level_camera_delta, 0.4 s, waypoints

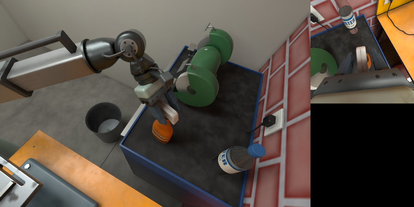R 64 397 214, 49 76 -41, -65 0 -76, 54. Camera 1488, 5 85 53, 100 -6 0

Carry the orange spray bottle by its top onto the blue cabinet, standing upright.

R500500500500500500458
